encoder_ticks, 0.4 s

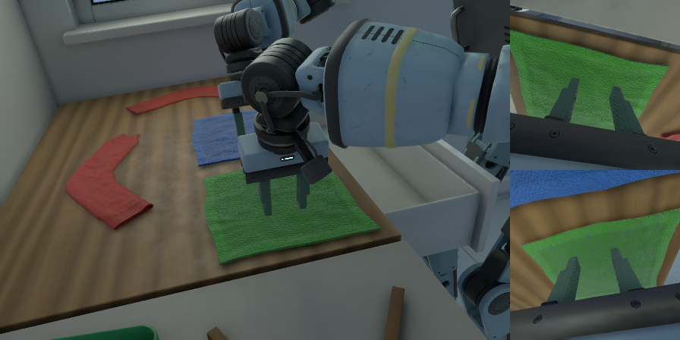R joints 79 17 -71 74 74 -75 -39, 538 -20 867, 0 36 -93, -100 0 0, 42. L joints 79 35 -69 82 75 -83 -49, 541 193 870, -1 -20 -98, 100 -1 -1, 42. Torso joints 473. Base. Camera 644 681 1225, -11 -85 -51, -98 19 -10
2945,2240,1245,2893,2891,1193,1601,42,2943,2448,1268,2976,2907,1107,1490,42,473,0,0,2048

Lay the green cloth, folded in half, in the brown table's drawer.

2910,2219,1236,2849,2874,1233,1568,42,2901,2449,1263,2957,2881,1157,1476,42,473,0,0,2048
